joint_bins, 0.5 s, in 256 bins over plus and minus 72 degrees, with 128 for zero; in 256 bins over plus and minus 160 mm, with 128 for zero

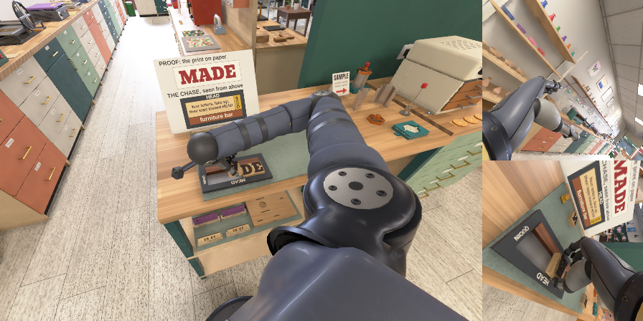R joints 71 64 -85 130 44 -115 82, 395 -358 65, -34 -38 -86, 83 -55 -8, 29, tips 15 17 124, 15 77 125, 6 45 63, -10 42 56, -22 42 51. L joints 8 29 -10 138 -33 -50 127, 532 252 321, 90 -41 13, -35 -88 -33, 96, tips 15 12 123, 21 -106 124, 4 -106 125, -13 -107 122, -28 -104 102. Torso joints 690. Base. Head -49 47. Camera 102 -60 542, 45 -52 -73, -76 -65 0

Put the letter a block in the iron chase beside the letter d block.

125 127 127 127 125 130 129 38 127 128 128 128 128 128 128 128 128 127 129 127 128 128 128 128 128 128 128 128 128 128 255 128 128 128 128 128 128 128 128 128 128 128 128 128 128 128 128 128 128 128 128 128
